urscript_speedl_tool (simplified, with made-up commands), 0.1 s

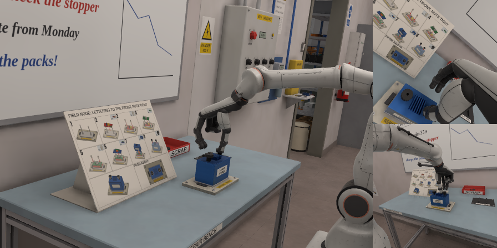R 127 381 1473, 1 100 1, -86 0 51, 51, tips 22 25 178, 33 97 178, 9 97 178, -14 57 94, -30 56 84. Base. Camera 513, 2 21 98, 99 -10 0

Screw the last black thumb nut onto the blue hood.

speedl(in_tool([-0.083, 0.059, 0.002, 0.00, 0.00, 0.00]), a=5)
rq_move(178)
set_thumb([0.006, 0.019, -0.001])
set_index([0.000, 0.000, 0.000])
set_middle([0.000, 0.000, 0.000])
set_ring([0.000, 0.000, 0.000])
set_little([0.000, 0.000, 0.000])
set_base([0.001, 0.003, 0.01])
